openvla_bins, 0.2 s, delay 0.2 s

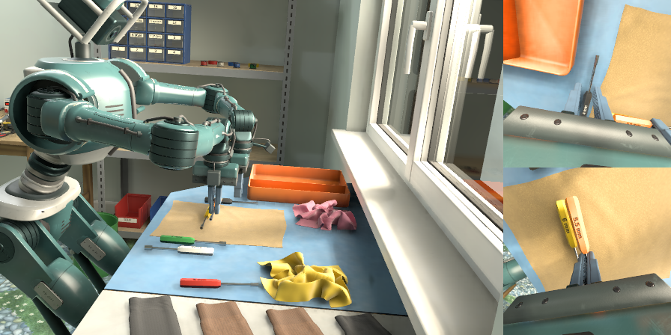R -97 107 1277, -6 96 28, 100 7 -6, 4. L -39 70 1428, -5 96 27, -8 27 -96, 23. Base. Camera 1242, 6 -96 -28

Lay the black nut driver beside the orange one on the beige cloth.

128 129 128 128 128 128 0 128 129 127 128 128 128 52 128 128 128
